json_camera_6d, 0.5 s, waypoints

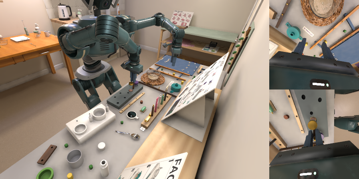R -10 -64 939, -5 80 60, -82 -38 43, 10. L 289 -204 1052, -4 81 58, 8 -58 81, 54. Base. Camera 605, 4 -81 -59
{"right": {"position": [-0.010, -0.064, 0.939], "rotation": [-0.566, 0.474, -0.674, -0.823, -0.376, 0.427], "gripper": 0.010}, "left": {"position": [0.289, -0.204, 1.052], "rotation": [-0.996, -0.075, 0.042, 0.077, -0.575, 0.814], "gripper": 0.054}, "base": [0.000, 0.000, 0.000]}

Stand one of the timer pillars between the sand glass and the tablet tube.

{"right": {"position": [-0.011, -0.065, 0.943], "rotation": [-0.566, 0.471, -0.677, -0.823, -0.372, 0.429], "gripper": 0.000}, "left": {"position": [0.289, -0.204, 1.051], "rotation": [-0.996, -0.076, 0.038, 0.075, -0.571, 0.818], "gripper": 0.054}, "base": [0.000, 0.000, 0.000]}
